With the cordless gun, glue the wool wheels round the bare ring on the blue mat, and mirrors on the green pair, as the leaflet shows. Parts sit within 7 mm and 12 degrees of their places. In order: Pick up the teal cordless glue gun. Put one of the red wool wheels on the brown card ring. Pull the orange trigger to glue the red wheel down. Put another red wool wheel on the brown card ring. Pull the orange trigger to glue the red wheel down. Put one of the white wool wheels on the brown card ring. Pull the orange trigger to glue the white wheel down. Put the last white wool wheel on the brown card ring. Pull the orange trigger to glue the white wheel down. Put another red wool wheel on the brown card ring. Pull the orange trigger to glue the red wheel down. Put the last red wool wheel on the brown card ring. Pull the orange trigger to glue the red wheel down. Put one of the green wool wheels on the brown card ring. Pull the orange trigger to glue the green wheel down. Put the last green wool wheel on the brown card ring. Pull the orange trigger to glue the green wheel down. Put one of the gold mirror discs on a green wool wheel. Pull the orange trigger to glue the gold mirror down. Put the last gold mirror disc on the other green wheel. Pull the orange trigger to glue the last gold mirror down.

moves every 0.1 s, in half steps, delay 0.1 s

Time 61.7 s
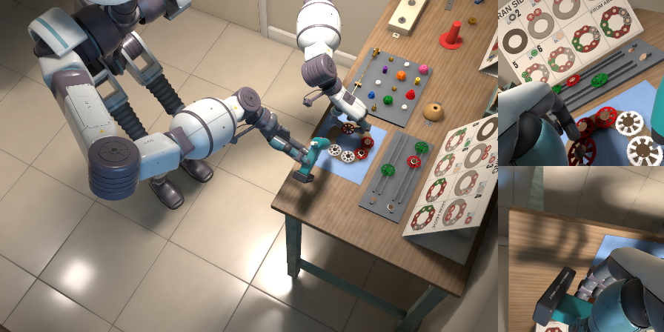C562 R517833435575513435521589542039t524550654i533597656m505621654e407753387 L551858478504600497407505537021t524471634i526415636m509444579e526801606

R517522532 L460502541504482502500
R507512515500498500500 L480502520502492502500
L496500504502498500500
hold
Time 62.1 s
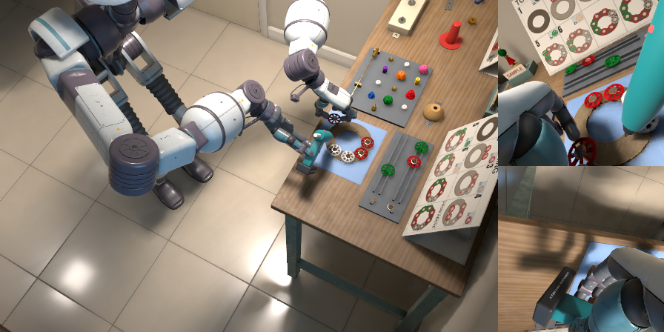C562 R519837441575512435521589541039t524550654i533597656m505621654e411756390 L544859485504600498404504527021t524471634i526415636m509445579e525801609

hold
Rt505523491m500486500
hold
R500498500
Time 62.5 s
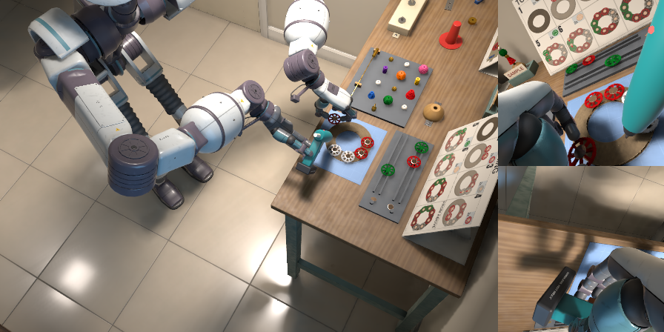C562 R519837441575513436521589541036t524550654i533596656m505615654e411756390 L545859485504600499404504526021t524471634i526415636m509444579e526801609

Rm501489499 Lt500496499i502510495
Rt505524491m501485499
Rm501484498
hold
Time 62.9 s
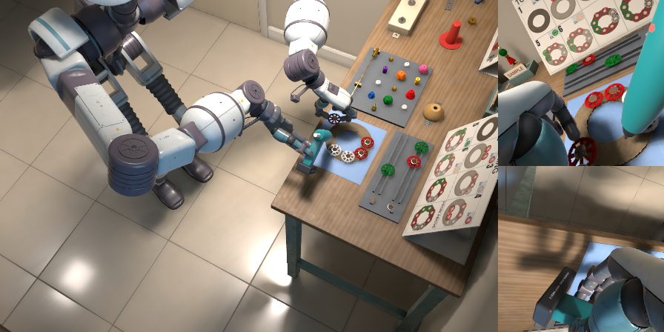C562 R519837441575513436521589541032t524549654i533596656m506608654e411756390 L545859485504600499404504527022t525472634i526415635m509445579e526801609

hold
hold
Rm500518500
hold
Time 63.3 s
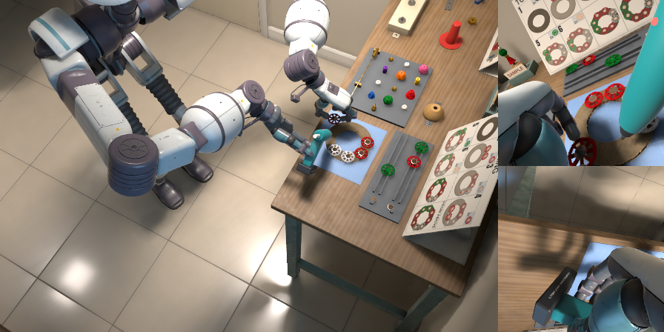C562 R519837441575513436521589541031t525548654i533596655m506604654e411756390 L545859485504600499404504527022t525472635i526416635m509445579e526801609

Rt503525490m501518499
Rt505524491m501512499
Rt507523491m500501500
Rt510523491m499495500
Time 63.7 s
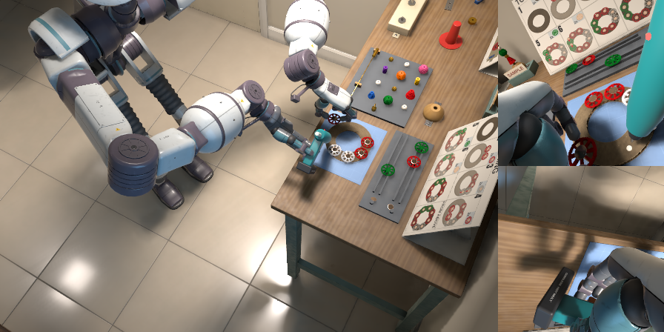C562 R519837441575513436521589541041t521550654i533596656m507625654e411756390 L545859485504600499404504527022t525472635i526416635m509444579e526801609

hold
hold
hold
R489484483 L492506477
